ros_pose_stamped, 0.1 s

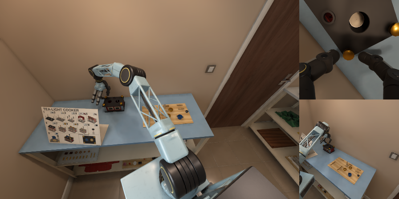R 942 173 1004, -1 -1 -100, -55 84 0, 35, tips 0 -30 175, 30 124 157, 0 28 178, -30 124 157. Base. Camera 13 165 1759, 63 -33 -70, -46 -89 0
pose: {position: {x: 0.9417, y: 0.1726, z: 1.0036}, orientation: {x: 0.285, y: -0.959, z: 0.003, w: 0.004}}
gripper: {position: 0.0350}
thumb: {thumb_x: 0.0000, thumb_y: -0.0304, thumb_z: 0.1755}
index: {index_x: 0.0303, index_y: 0.1245, index_z: 0.1569}
middle: {middle_x: 0.0000, middle_y: 0.0279, middle_z: 0.1775}
ring: {ring_x: -0.0303, ring_y: 0.1243, ring_z: 0.1569}
base: {forward: 0.0000, left: 0.0000, turn_left: 0.000}

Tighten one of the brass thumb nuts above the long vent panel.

pose: {position: {x: 0.9427, y: 0.1742, z: 0.9952}, orientation: {x: 0.290, y: -0.957, z: 0.003, w: 0.003}}
gripper: {position: 0.0354}
thumb: {thumb_x: 0.0000, thumb_y: -0.0304, thumb_z: 0.1753}
index: {index_x: 0.0303, index_y: 0.1239, index_z: 0.1576}
middle: {middle_x: 0.0000, middle_y: 0.0280, middle_z: 0.1776}
ring: {ring_x: -0.0303, ring_y: 0.1236, ring_z: 0.1575}
base: {forward: 0.0001, left: 0.0000, turn_left: 0.000}
